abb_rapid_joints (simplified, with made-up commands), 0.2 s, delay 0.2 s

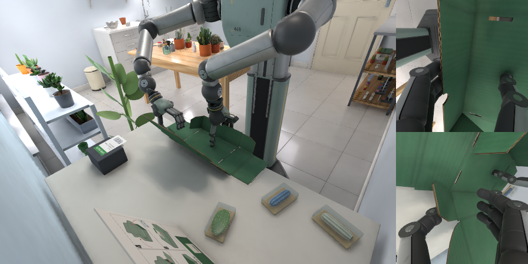R joints 73 53 -99 98 -36 15 17, 527 -127 867, 7 68 -73, -47 67 57, 51, tips 0 -36 145, 23 33 147, 0 33 146, -23 33 146. L joints 88 13 -115 99 -67 8 -9, 393 42 835, -25 2 -97, 97 -7 -25, 70, tips 0 76 145, 23 -19 149, 0 -12 147, -23 -25 149. Torso joints 769. Base. Camera 999 487 1386, -58 -57 -58, -66 75 -9
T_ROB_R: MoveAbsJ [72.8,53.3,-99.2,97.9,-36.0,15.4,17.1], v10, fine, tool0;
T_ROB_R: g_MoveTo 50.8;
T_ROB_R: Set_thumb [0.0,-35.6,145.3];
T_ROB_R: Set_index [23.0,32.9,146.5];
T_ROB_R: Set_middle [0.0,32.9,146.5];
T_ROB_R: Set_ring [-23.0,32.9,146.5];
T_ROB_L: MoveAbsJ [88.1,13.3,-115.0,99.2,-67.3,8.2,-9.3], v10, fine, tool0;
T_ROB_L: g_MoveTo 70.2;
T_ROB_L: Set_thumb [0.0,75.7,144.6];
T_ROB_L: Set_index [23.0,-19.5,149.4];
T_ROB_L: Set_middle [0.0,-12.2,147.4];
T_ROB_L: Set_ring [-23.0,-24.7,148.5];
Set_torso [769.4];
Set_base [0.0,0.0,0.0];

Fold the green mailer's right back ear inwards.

T_ROB_R: MoveAbsJ [69.6,52.7,-95.6,107.0,-32.6,2.0,42.7], v200, fine, tool0;
T_ROB_R: g_MoveTo 49.8;
T_ROB_R: Set_thumb [0.0,-34.3,145.0];
T_ROB_R: Set_index [23.0,33.2,146.5];
T_ROB_R: Set_middle [0.0,33.2,146.5];
T_ROB_R: Set_ring [-23.0,33.2,146.5];
T_ROB_L: MoveAbsJ [86.8,12.1,-115.9,95.3,-67.7,12.0,-12.2], v80, fine, tool0;
T_ROB_L: g_MoveTo 55.6;
T_ROB_L: Set_thumb [0.0,65.1,148.1];
T_ROB_L: Set_index [23.0,-20.1,149.5];
T_ROB_L: Set_middle [0.0,-9.3,146.4];
T_ROB_L: Set_ring [-23.0,-24.3,148.5];
Set_base [0.0,0.1,0.0];
